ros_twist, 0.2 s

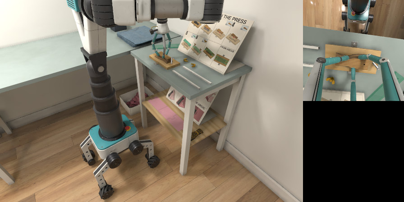R 425 -28 846, 1 1 -100, 43 90 1, 39, tips 0 -24 198, 23 12 198, -25 14 199. Base. Camera -246 -922 1382, 41 65 -63, 82 -57 -5

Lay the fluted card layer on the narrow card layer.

twist: {linear: {x: 0.002, y: 0.001, z: -0.017}, angular: {x: 0.00, y: 0.10, z: 0.00}}
gripper: {position: 0.024}
thumb: {thumb_x: 0.000, thumb_y: 0.000, thumb_z: 0.000}
index: {index_x: -0.005, index_y: 0.001, index_z: 0.000}
middle: {middle_x: 0.000, middle_y: 0.000, middle_z: 0.000}
cmd_vel: {linear: {x: 0.000, y: 0.000}, angular: {z: 0.00}}
